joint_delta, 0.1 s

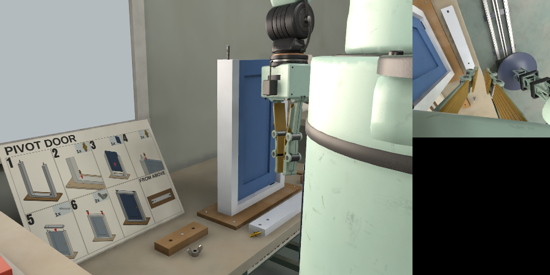R joints 46 52 133 52 1 17, 385 -366 188, -6 8 -100, -90 44 8, 22. Torso joints 222. Base. Camera -28 397 455, 64 -73 -23, -75 -66 -1

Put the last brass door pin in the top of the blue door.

R492506502503488511500 B500500500
